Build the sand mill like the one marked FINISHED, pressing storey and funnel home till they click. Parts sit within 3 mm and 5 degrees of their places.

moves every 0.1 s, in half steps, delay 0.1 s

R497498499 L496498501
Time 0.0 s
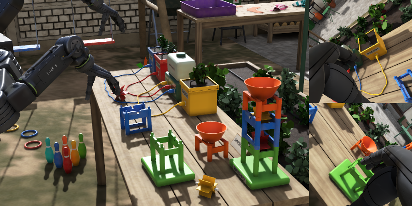C521 R455629602500600500586500551081t513490603i518589604m503590605r489590602l476588586e390617540 L457596698500600500414500449081t513510603i518411604m503410605r489410602l476412586e369550722

hold
Li501500500r500509501l500502501
R497498502 Lm501500500r500536496l502520506
Li502500500m502500500r502553473l505545497
Lr502543457l506551473
Lr502519463l503531461
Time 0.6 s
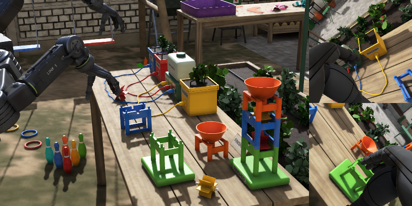C521 R455629603500600500586500551081t513490603i518589604m503590605r489590602l476588586e390617540 L457596698500600500414500449081t513510603i519411604m505410605r490458587l479448589e369550722

Ll501510471
Ll500500487
Lr500500496l501500495
L498500501497498499500l501499497
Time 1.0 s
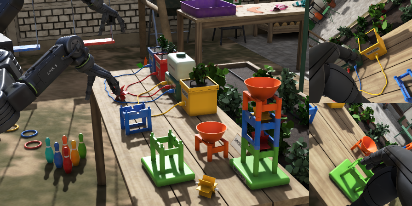C521 R455629603500600500586500551081t513490603i518589604m503590605r489590602l476588586e390617540 L457596698500600500414500449081t513511603i520411604m505410605r491467559l482468552e369550722

L498504504489492498500
L501508509472482498500
L503514515451466495500e499512534
L506518523429448496500e497516548
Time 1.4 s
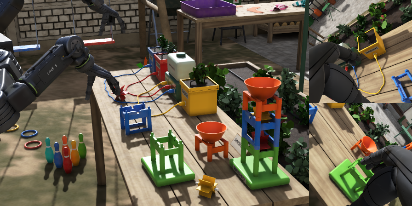C521 R455629602500600500586500551081t513490603i518589604m503590605r489590602l476588586e390617540 L457597698501600491417495444081t513511603i520411604m505410605r491467556l482467550e369552725

L510522532408428498500e496524564
L515520543387410502500e493534578
L520518561371390507500e489542590
L525518585358374516500e482552600
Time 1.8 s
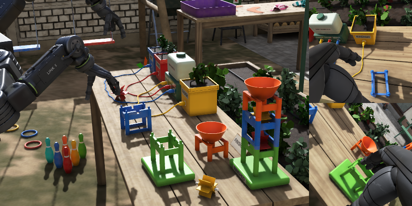C521 R455629603500600500586500551081t513490603i518589604m503590605r489590602l476588586e390617540 L460600702517580443446459426081t513511603i520411604m505410605r491467556l482467550e367556737

L527520610346358526500e475562605
L525528638336348538500e466570606
L517538666327342549500e458578604
L504556689321340558500
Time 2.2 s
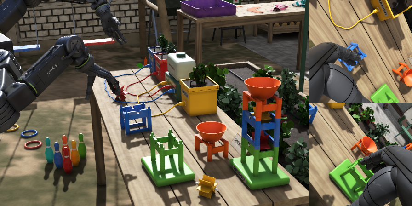C521 R455629603500600500586500551081t513490603i518589604m503590605r489590602l476588586e390617540 L467602720568523430506404474081t513511603i520411604m505410605r491467556l482467550e362567755

L488576705317342563500
L470596710317346566500
L451610707317354563500
L433618695324364558500
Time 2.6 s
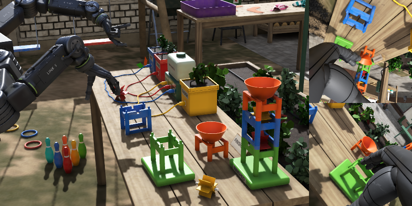C521 R454629603500600500586500551081t513490603i518589604m503590605r489590602l476588586e390618540 L467615756599515500509443582081t513511603i520411604m505410605r491467556l482467550e352581770

L420620677334376549500
L413616655349390541500
L413606631367402533500
L420592606388418524500
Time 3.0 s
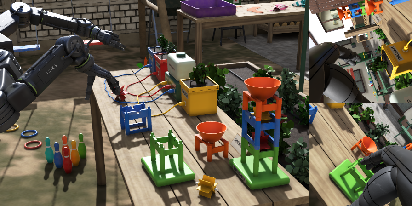C521 R454629603500600500586500551081t513490603i518589604m503590605r489590602l476588586e390618540 L453637787575560529448525582081t513511603i520411604m505410605r491467556l482467550e340592778

L432574581414434516500
L448552555439452510500
L468530532464470508500
L483512514
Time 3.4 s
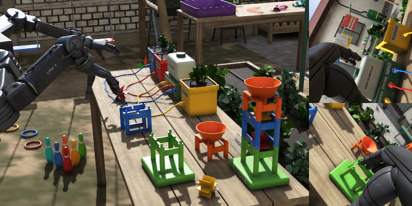C521 R454629603500600500586500551081t513490603i518589604m503590605r489590602l476588586e390618540 L442649800558579519421549537081t513511603i520411604m505410605r491467556l482467550e334597780

hold
L497500499
hold
hold
hold
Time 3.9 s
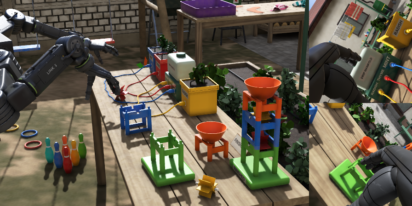C521 R454629603500600500586500551081t513490603i518589604m503590605r489590602l476588586e390617540 L441651801556581518419549532081t513511603i520411604m505410605r491467556l482467550e333597780

hold
L498496497
hold
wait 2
L493524500499500498500t500498500i500504501m500502500
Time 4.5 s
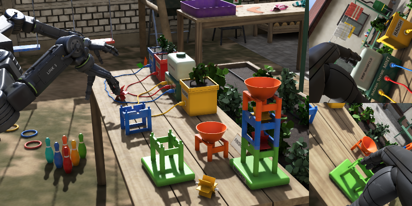C521 R454629603500600500586500551081t513490603i518589604m503590605r489590602l476588586e390617540 L441650801556581518419549532081t513511603i520411604m505410605r491467556l482467550e333597780

L487552499t500493501i500510501m500507500
L481588496t500488501i500514501m500512500
L479608495t500485501i500512500m500512500
L486616497t500487500i500511500m500512500
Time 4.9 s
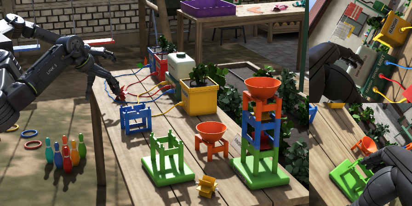C521 R454629603500600500586500551081t513490603i518589604m503590605r489590602l476588586e390617540 L439662800557580517420550532063t513499605i520425606m505422605r491467556l482467550e332606781

L496608501t500488500i500509500m500512500
L508586504501500497500t500494500i500504500m500505500
L515562504t500496500i500503500m500505500
L514536503t500491499i500505499m500504499r500499499
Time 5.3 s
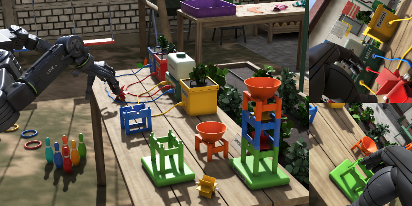C521 R454629603500600500586500551081t513490603i518589604m503590605r489590602l476588586e390617540 L439678801558580517420551532044t513488605i520433606m505432605r491467556l482467550e336618780

Lt500499500i500501500m500502500
Lt500492499i500504499m500505499
L497498499t500503500i500498500m500500501
Lm500499500
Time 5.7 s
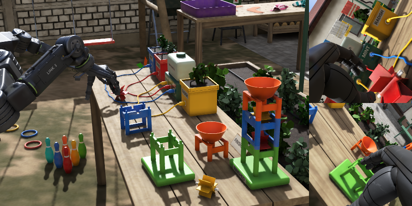C521 R454629603500600500586500551081t513490603i518589604m503590605r489590602l476588586e390618540 L441680801558580517420551532033t513482604i520437605m505436605r492466555l482467550e338620779

hold
hold
L512514499t500497500i500503500m500503500
L524530500t500495500i500505500m500505500
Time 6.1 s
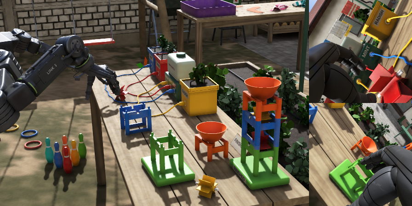C521 R454629603500600500586500551081t513490603i518589604m503590605r489590602l476588586e390617540 L441681801558580517420551532039t513486604i520435605m505435605r492466555l482467550e338620779

L533542502
L531544503t500496500i500504500m500505500
L524536503t500497500i500504500m500504500
L517524503500498500500t500497500i500504500m500504500
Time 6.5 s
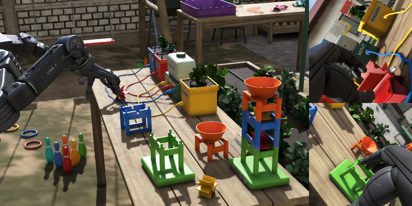C521 R455629603500600500586500551081t513490603i518589604m503590605r489590602l476588586e390617540 L446688802558580517420551532027t513481604i520441605m505441605r492466555l482467550e347626775

L509514503t500497500i500504500m500504500
Lt500497500i500504500m500504500
Lt500496500i500504500m500504500
Lt500496500i500504500m500504500
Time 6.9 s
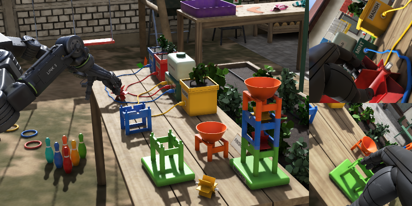C521 R454629603500600500586500551081t513490603i518589604m503590605r489590602l476588586e390618540 L448690802558580517420551532019t513477604i520446605m505446605r492466555l482467550e349628773

L497498499t500496500i500504500m500504500
Lt500496500i500504500m500505500
Lt500496500i500504500m500505500
Lt500496500i500505500m500505500
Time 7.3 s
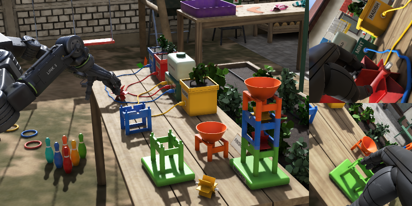C521 R454629603500600500586500551081t513490603i518589604m503590605r489590602l476588586e390618540 L448690802558580517420551532009t513472604i520451605m505451605r492466555l482467550e349628773

Lt500496500i500505500m500505500
L497494499t499496500i500505500m500505500
L497472495501500502500t499496500i500505500m500504500
L497446485502502503500t500499500i500501500m500501500
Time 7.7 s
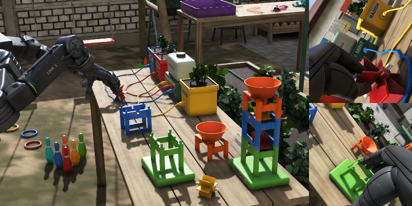C521 R454629603500600500586500551081t513490603i518589604m503590605r489590602l476588586e390618540 L448689802557580518420550532001t513469605i520456606m505456606r492466555l482467550e348627774

L495424457505504507500t502482492i498508496m499508495r500500499l500500499
L492416425506508513500t505466480i495517490m498516489r500500497l500500498
L490418398510510518500t508457468i495519487m498521484
L489424381511512519500t508459470l501500498
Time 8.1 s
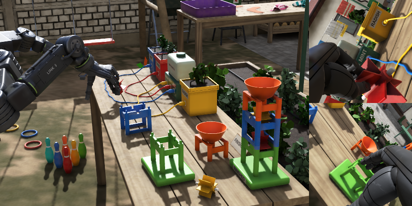C521 R454629603500600500586500551081t513490603i518589604m503590605r489590602l476588586e390618540 L447676792553583519418544536000t513466604i520457605m505457605r492466553l482467548e342614779

L488430374512514521500t508459470i494522487m497522484r500500498l501500498
L487432373510514522500t507461471i494524486r500500498
L487434373511514524500r500500498l500500498
L487434375511512524500
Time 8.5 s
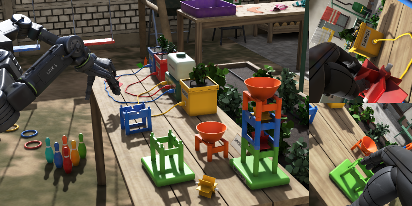C521 R454629603500600500586500551081t513490603i518589604m503590605r489590602l476588586e390617540 L445665771544587521416532545000t514465603i520456605m505457605r492466551l482467546e342598778

L487434375511512524500r500500498l500500498
L487434375511512524500
L487434375511512524500
L486434378513512523500r500499498l500499499e554370402
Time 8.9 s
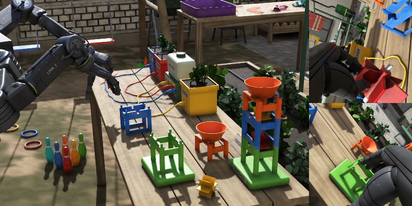C521 R454629603500600500586500551081t513490603i518589604m503590605r489590602l476588586e390617540 L443654750534591524417518553000t514465603i520456605m505457605r492466549l482467544e349577769

L486438385512512521500e546384398
L487444397511510519500e537402399
L488456416509508516500e527426413
L491468438506506513500e518450434
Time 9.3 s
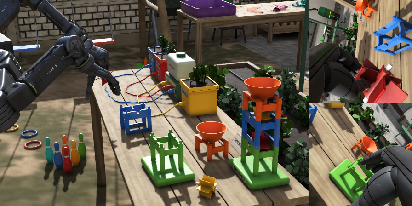C521 R455629602500600500586500551081t513490603i518589604m503590605r489590602l476588586e390617540 L442644732526592529419504558000t514465603i520456605m505457605r492465548l482466543e356560753

L494480463e512472460
L495490482
hold
hold
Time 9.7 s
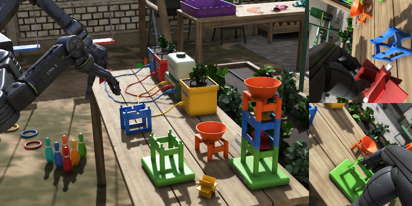C521 R455629603500600500586500551081t513490603i518589604m503590605r489590602l476588586e390617540 L441642727523593530420501560000t514465603i520456605m505457605r492465548l482466543e357556749

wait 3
Lt506461472r500499499l500499499
hold
hold
B501498498
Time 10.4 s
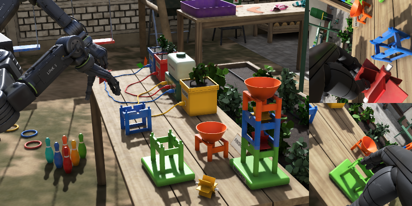C521 R455629603500600500586500551081t513490603i518589604m503590605r489590602l476588586e390617540 L441642727523593530420501560000t514465603i520456605m505457605r492465547l482465543e357556749

B503491494
B505481487
L502500496 B508471481
B510462475
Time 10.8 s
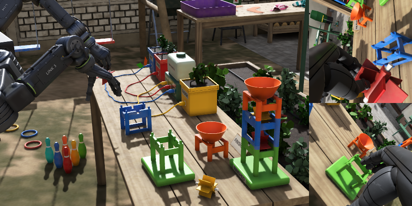C521 R458628594500600500588500548081t513490603i518589604m503590605r489590602l476588586e392617533 L449642719524593528422501562000t514465603i520456605m505457605r492465547l482465542e366556742

B512455469
B513449465
B514445462
B515442461
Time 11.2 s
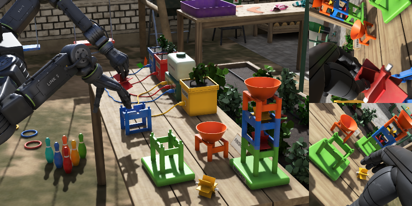C521 R467629564500600500592500538081t513490603i518589604m503590605r489590602l476588586e395617511 L472642689527593526429501570000t514465603i520456605m505457605r492465547l482465542e391556722

B515441460
B514441461
B514444462
B513449465
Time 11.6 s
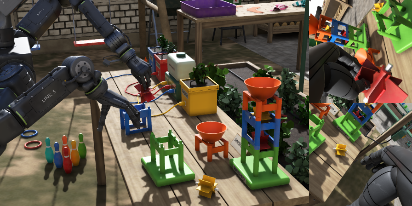C521 R474629528500600500596500527081t513490603i518589604m503590605r489590602l476588586e395617485 L494642652530593523438501578000t514465603i520456605m505457605r492465547l482465542e417556695

B512455469
Lt505462473r499499500 B510463474
B508471480
B506480487
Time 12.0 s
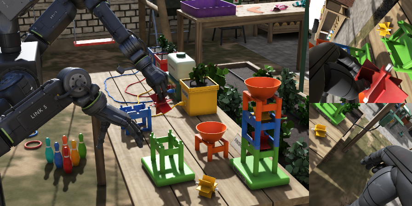C521 R476629504500600500598500519081t513490603i518589604m503590605r489590602l476588586e394617467 L505642626532593520445501583000t513465603i520456605m505457605r491464547l482465542e433556675

B503490493
hold
hold
hold
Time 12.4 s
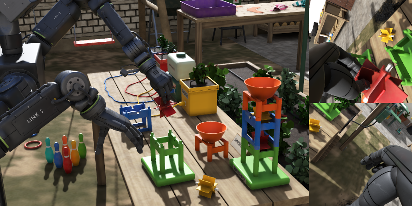C521 R476629501500600500598500518081t513490603i518589604m503590605r489590602l476588586e394617465 L507642623532593520446501584000t513465603i520456605m505457605r491464547l482465542e435556672

hold
hold
hold
hold
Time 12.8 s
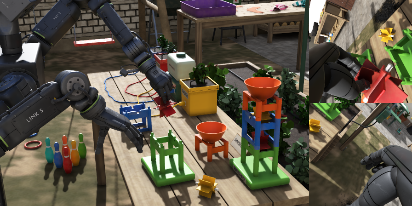C521 R476629501500600500598500518081t513490603i518589604m503590605r489590602l476588586e394617465 L507642622532593520446501584000t513465603i520456605m505457605r491464547l482465542e435556672

hold
L497504492499508503500e509508499
L498510477499516503500e517518503
L500516461499524506500e530546523
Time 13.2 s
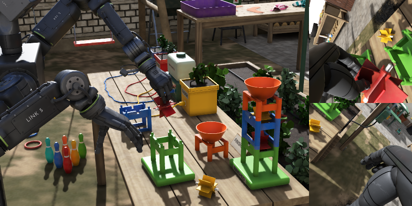C521 R476629501500600500598500518081t513490603i518589604m503590605r489590602l476588586e394617465 L507643621532593519449500586000t513465603i520456605m505457605r491464547l482465542e436557672

L499520452497532507500e540576543
L499524450496536508500
L499526450496538508500
L499530452496536508500
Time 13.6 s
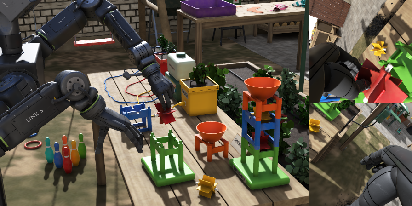C521 R476629501500600500598500518081t513490603i518589604m503590605r489590602l476588586e394617465 L507647612530595512466500594000t513465603i520456605m505457605r491464547l482465542e443570679

L499534457496530508500
L498536470496522505500
L497536482
L497526495
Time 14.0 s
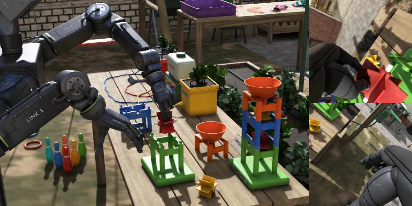C521 R476629501500600500598500518081t513490603i518589604m503590605r489590602l476588586e394617465 L507653606528596506480500598000t513465603i520456605m505457605r491464547l482465542e449582680

hold
hold
hold
hold
L497520499
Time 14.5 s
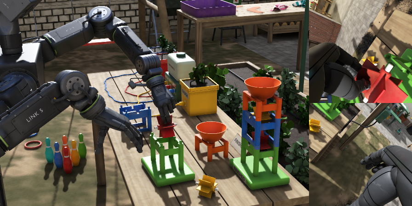C521 R476629501500600500598500518081t513490603i518589604m503590605r489590602l476588586e394617465 L507655606528596505480500598000t513465603i520456605m505457605r491464547l482465542e449583680

L497542499501500497500e510506486
L496554501t505462474i493524485m497523483
L496550501
L496534501
